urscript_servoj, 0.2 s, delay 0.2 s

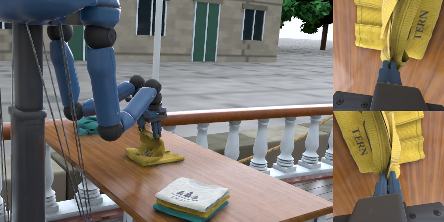R joints -26 6 116 -5 -114 -66, 442 -57 138, 16 0 -99, 99 0 16, 7. L joints -20 4 118 -4 -114 -72, 447 93 137, 16 0 -99, -99 1 -16, 2. Torso joints 714. Base. Camera -525 -1586 612, 54 82 -20, 84 -54 6
servoj([-0.4549, 0.1020, 2.0301, -0.0817, -1.9862, -1.1526]) # right
rq_move(236) # right
servoj([-0.3550, 0.0775, 2.0580, -0.0623, -1.9828, -1.2561]) # left
rq_move(248) # left
set_torso([0.714])
set_base([0.000, 0.000, 0.0000])

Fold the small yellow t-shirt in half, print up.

servoj([-0.4545, 0.1026, 2.0334, -0.0821, -1.9900, -1.1531]) # right
servoj([-0.3548, 0.0806, 2.0602, -0.0626, -1.9878, -1.2565]) # left
rq_move(253) # left
set_torso([0.712])
set_base([0.000, 0.000, 0.0001])
